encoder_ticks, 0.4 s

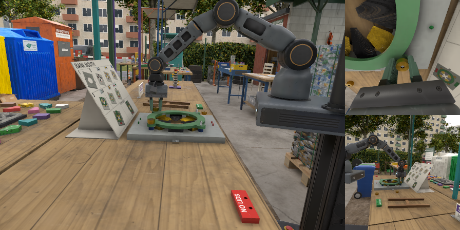R joints -9 56 77 0 46 -108, 606 85 66, 2 0 -100, 89 45 1, 27. Torso joints 589. Base. Camera 222 1007 302, 30 -92 -26, -95 -32 3
1947,2685,2927,2045,2570,821,27,589,0,0,2048

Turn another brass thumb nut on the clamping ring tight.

1946,2685,2926,2042,2571,1426,19,589,0,0,2048
